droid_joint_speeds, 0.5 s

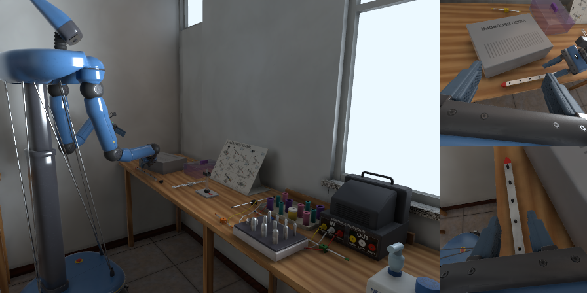R joints -7 10 82 46 -76 105, 532 -4 70, 17 72 -67, 97 -23 0, 42. L joints 21 -2 132 42 -91 141, 503 215 284, 67 -46 -57, -57 -82 0, 94. Torso joints 736. Base. Camera -625 -1665 578, 76 63 -18, 64 -77 1

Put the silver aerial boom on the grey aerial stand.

[-0.06, 0.07, -0.35, 0.05, 0.24, -0.17, 0.55, 0.00, 0.00, 0.00, 0.00, 0.00, 0.00, 0.00, 0.000, 0.000, 0.000, 0.000]
